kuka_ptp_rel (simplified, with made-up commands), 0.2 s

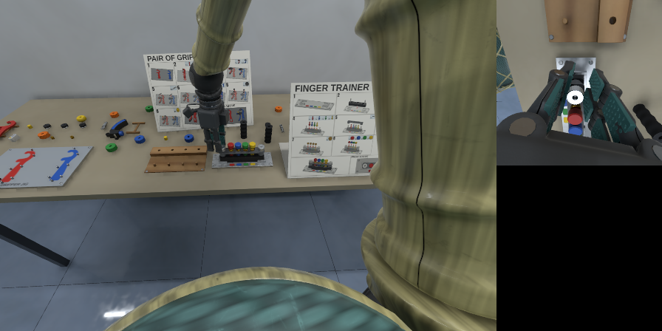R joints 154 -6 13 113 -1 -40 137, 656 -72 80, 0 1 -100, 85 -52 0, 24. Torso joints 421. Base. Head -17 46. Camera 127 -24 511, 66 -20 -72, -29 -96 0

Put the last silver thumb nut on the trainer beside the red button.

PTP_REL {A1 0.58, A2 -4.59, A3 -4.17, A4 -0.39, A5 9.21, A6 -0.24, A7 15.87}
GRIP(20.2)
